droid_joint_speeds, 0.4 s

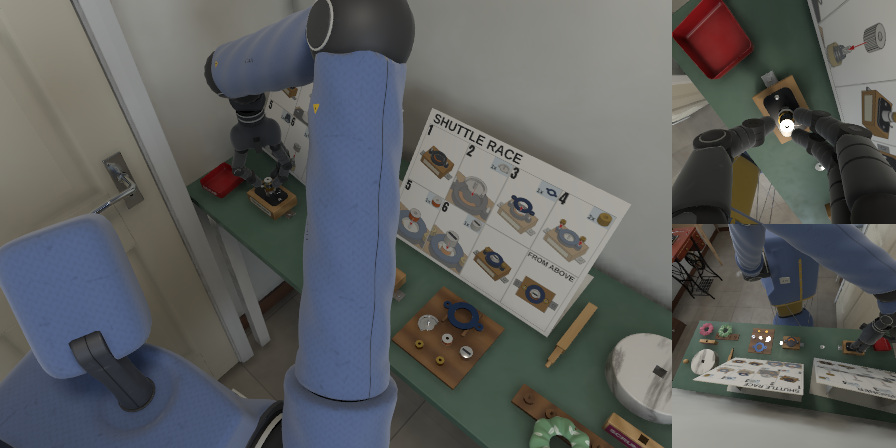R joints 141 -7 -127 99 -38 43 -108, 655 223 86, 0 0 -100, 62 -78 0, 22, tips 0 -23 176, 15 21 178, -15 21 178. Torso joints 455. Base. Camera -47 -351 930, 57 32 -76, 42 -90 -6

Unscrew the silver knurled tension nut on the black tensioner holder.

[-0.22, 0.11, 0.28, -0.06, -0.49, -0.12, 1.80, 0.86, 0.000, 0.000, 0.000, 0.000, 0.000, 0.000, 0.000, 0.000, 0.000, 0.001, 0.000, 0.000, 0.000]
